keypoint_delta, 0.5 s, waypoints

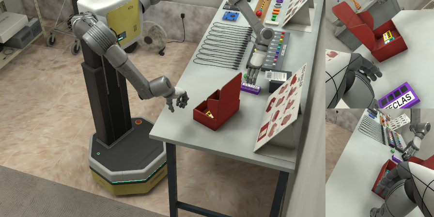R 5 1263 1415, 0 100 0, 66 0 75, 32, tips 15 27 134, 24 74 136, 6 75 135, -11 75 131. L 424 1326 1709, 0 100 0, 47 0 88, 77, tips 11 -4 134, 25 -97 135, 7 -98 135, -11 -99 132. Base. Camera 2240, -3 67 74, 100 4 0

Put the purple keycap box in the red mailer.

R500500500498500497503500504t500500500i500500500 L494564508494500489507499510t501495500i500505500m500504500r500506500 B500500500
